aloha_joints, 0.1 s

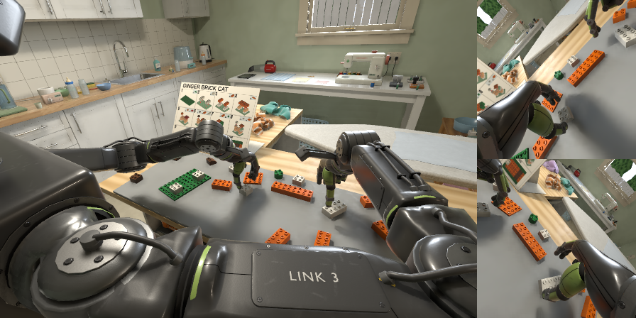R joints 88 67 -89 94 86 -51 5, 546 -334 76, 2 1 -100, 92 39 2, 77, tips 15 1 125, 24 93 125, 6 93 125, -10 41 66, -21 40 59. L joints 66 1 -67 91 29 -93 60, 508 -100 61, 3 1 -100, -98 22 -3, 45, tips 15 -17 124, 23 -76 125, 6 -77 125, -10 -40 66, -22 -39 60. Torso joints 374. Base. Camera 0 -407 490, 72 47 -51, 52 -86 -6
[1.156, 0.024, -1.177, 1.580, 0.509, -1.624, 1.041, 0.47, 0.015, -0.017, 0.124, 0.023, -0.076, 0.125, 0.006, -0.077, 0.125, -0.010, -0.040, 0.066, -0.022, -0.039, 0.060, 1.528, 1.176, -1.548, 1.647, 1.504, -0.888, 0.085, 0.80, 0.015, 0.001, 0.125, 0.024, 0.093, 0.125, 0.006, 0.093, 0.125, -0.010, 0.041, 0.066, -0.021, 0.040, 0.059, 0.374, 0.000, 0.000, 0.000]

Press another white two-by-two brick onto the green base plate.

[1.155, 0.029, -1.176, 1.585, 0.509, -1.624, 1.040, 0.47, 0.015, -0.017, 0.124, 0.023, -0.076, 0.126, 0.006, -0.077, 0.126, -0.010, -0.040, 0.066, -0.021, -0.040, 0.059, 1.531, 1.178, -1.547, 1.656, 1.501, -0.892, 0.091, 0.80, 0.015, 0.001, 0.125, 0.024, 0.093, 0.125, 0.006, 0.093, 0.125, -0.010, 0.041, 0.067, -0.021, 0.040, 0.059, 0.374, 0.000, 0.000, 0.000]
